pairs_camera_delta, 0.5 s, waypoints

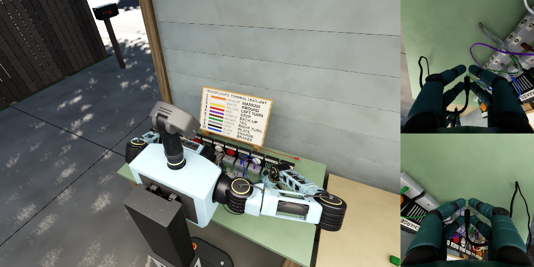R 350 290 1147, -9 54 84, -82 44 -37, 4, tips 19 -10 131, 19 10 131, -19 11 131, -19 -11 131. L 123 255 1221, 40 68 61, 8 -69 72, 4, tips 19 10 131, 19 -10 131, -19 -11 131, -19 11 132. Base. Camera 1154, -9 -75 -66

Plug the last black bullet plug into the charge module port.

R: position x=+41 y=-66 z=+59 rotation rx=+2.3 ry=+18.7 rz=+16.0 grip=+1 thumb thumb_x=+0 thumb_y=-1 thumb_z=+0 index index_x=+0 index_y=+1 index_z=+0 middle middle_x=+0 middle_y=-29 middle_z=-17 ring ring_x=+0 ring_y=+27 ring_z=-15 | L: position x=+0 y=+0 z=+0 grip=+1 thumb thumb_x=+0 thumb_y=+0 thumb_z=+0 index index_x=+0 index_y=+0 index_z=+0 middle middle_x=+0 middle_y=+29 middle_z=-17 ring ring_x=+0 ring_y=-27 ring_z=-16 | base forward=+0 left=+0 turn_left=+0.0
